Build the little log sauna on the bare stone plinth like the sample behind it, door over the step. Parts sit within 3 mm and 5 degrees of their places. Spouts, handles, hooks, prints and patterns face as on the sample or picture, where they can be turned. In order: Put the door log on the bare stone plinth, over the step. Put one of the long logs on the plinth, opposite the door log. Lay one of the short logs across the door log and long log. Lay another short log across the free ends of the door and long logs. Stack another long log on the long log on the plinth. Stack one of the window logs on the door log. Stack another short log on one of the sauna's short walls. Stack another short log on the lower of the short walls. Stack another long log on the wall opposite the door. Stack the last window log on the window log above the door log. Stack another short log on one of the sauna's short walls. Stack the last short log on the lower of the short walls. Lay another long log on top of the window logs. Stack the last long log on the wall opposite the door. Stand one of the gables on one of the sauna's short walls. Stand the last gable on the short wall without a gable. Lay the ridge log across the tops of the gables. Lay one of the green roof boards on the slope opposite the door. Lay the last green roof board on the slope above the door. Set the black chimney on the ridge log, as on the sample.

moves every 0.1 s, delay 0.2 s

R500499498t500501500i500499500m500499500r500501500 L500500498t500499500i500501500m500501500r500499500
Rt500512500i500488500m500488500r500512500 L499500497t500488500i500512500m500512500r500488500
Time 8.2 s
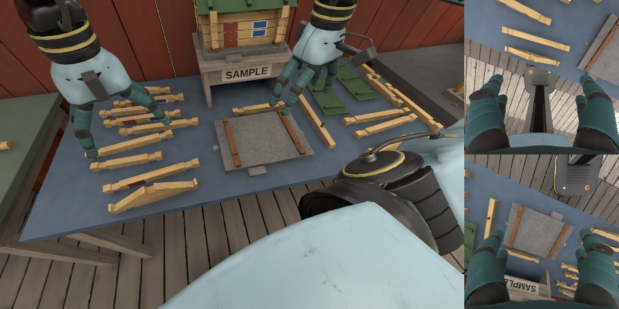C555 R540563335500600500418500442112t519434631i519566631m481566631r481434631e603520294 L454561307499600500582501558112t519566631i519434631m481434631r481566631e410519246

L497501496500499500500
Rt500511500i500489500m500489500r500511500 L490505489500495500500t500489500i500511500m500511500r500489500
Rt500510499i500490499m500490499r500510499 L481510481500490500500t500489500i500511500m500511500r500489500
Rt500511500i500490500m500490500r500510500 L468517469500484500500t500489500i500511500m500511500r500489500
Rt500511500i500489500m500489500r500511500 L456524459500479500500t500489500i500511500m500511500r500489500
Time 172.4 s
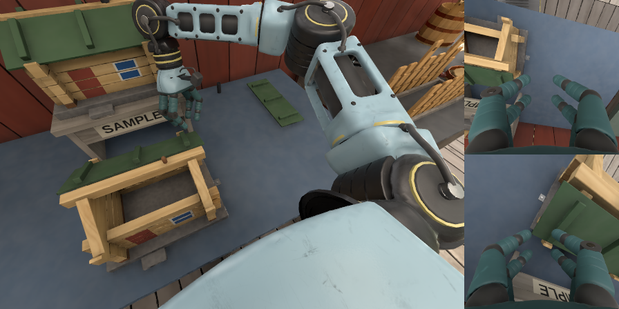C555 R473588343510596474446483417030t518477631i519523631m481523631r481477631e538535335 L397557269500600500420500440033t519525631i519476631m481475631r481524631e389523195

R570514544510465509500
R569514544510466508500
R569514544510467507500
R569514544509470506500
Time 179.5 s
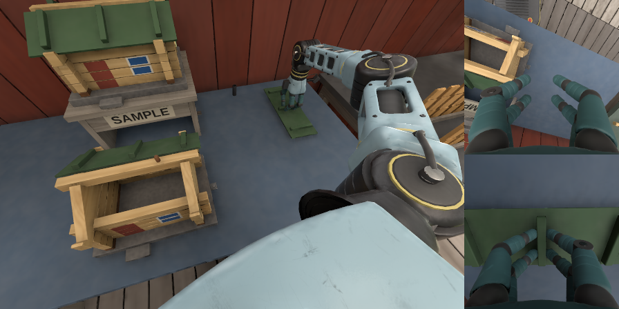C555 R562628405500600500524500403011t519487632i519514632m481514632r481486632e576554332 L397557269500600500420500440033t519525631i519476631m481475631r481524631e389523196

R500497498t500522488i500467479m500466478r500533479
R500492498t500522487i500466477m500465476r500534477
R499481497t500524485i500463473m500462472r500537473
R498464496t500525485i500462472r500538472
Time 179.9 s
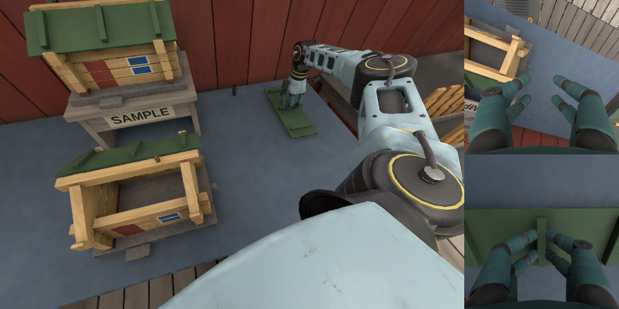C555 R562628405500600500524500403008t519488630i519512631m481512631r481488631e576554331 L397557269500600500420500440033t519525631i519476631m481475631r481524631e389523195

R492448490t500526485i500461471m500461470r500539471
R483435480t500526484i500461470m500460469r500539470
R472435467
R461443454500499500500
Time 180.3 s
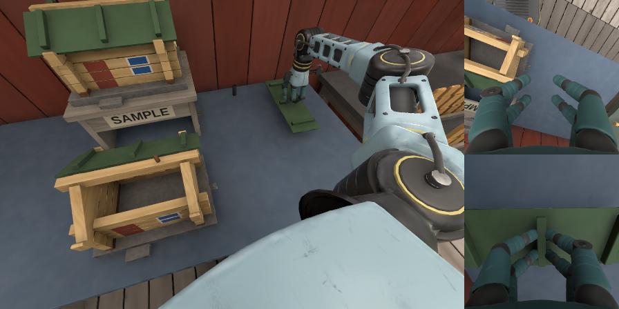C555 R561617403500600500524500403007t519488630i519512631m481512631r481488630e579551330 L397557269500600500420500440033t519525631i519476631m481475631r481524631e388523195

R453454445501497500500
R448464439501493500500
R446469437503486500500
R445471435505479501500
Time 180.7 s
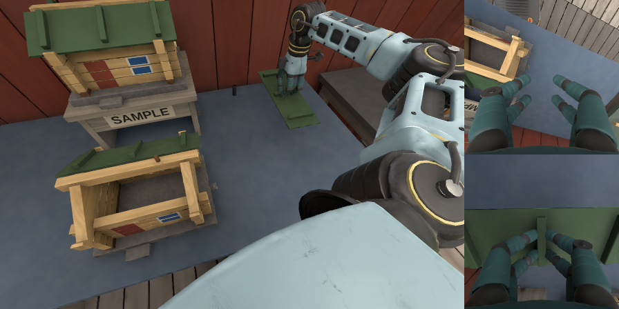C555 R548599390500600502525502403007t519488630i519512630m481512631r481488630e588547325 L397557269500600500420500440033t519525631i519476631m481475631r481524631e388523196

R446471435507472501500
R446471435509468501500
R446471436510465500500e496491502
R446471436510464499500e488485508
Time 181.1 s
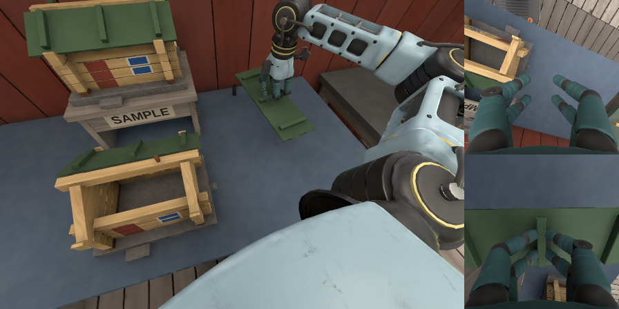C555 R531590370499600508546508412007t519488630i519512630m481512631r481489630e593547321 L397557269500600500420500440033t519525631i519476631m481475631r481524631e389523196

R446472436510464497500
R445473435511464496500
R445475435512464495500
R445477434512464494500
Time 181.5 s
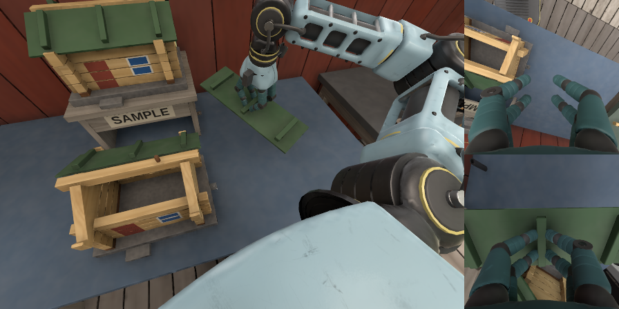C555 R514581351496598520576516437007t519488630i519512630m481512631r481489630e590543322 L397557269500600500420500440033t519525631i519476631m481475631r481524631e389523196

R445480433512464493500e442464520
R444483433512465492500e431459516
R444487432512465491500
R444491432513466490500
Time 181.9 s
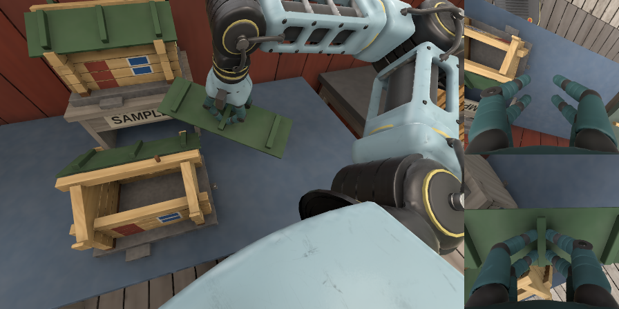C555 R496573331493595531595516474007t519488630i519512630m481512631r481489630e577534329 L397557269500600500420500440033t519525631i519476631m481475631r481524631e389523196

R444496431512469491500t500525485i500460469m500460468
R444502431510473492500
R444508431508479493500e406477474
R445513432505486495500e410484465
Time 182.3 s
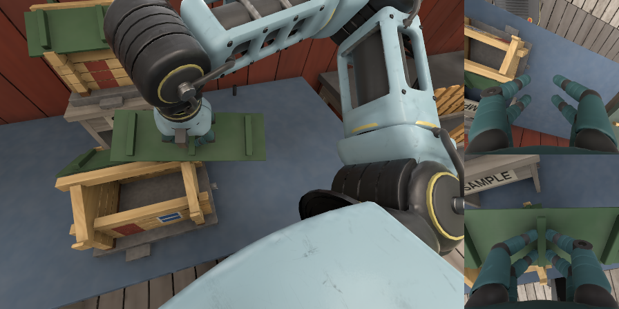C555 R479570310490590542599506510007t519488630i519511630m481512631r481489630e551521331 L397557269500600500420500440033t519525631i519476631m481475631r481524631e389523196

R449517435e419491461
R454520441501496500500
R463522454
R473523469
